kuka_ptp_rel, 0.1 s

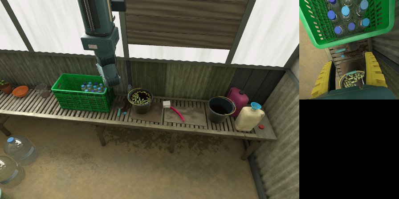R joints -33 -24 59 55 0 -91 -59, 325 137 351, 0 0 -100, 100 2 0, 78. Torso joints 667. Base. Camera -969 -401 1520, 69 8 -72, 11 -99 0

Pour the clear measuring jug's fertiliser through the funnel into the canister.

GRIP(77.3)
SET_base({forward 0.0, left 13.4, turn_left -0.08})
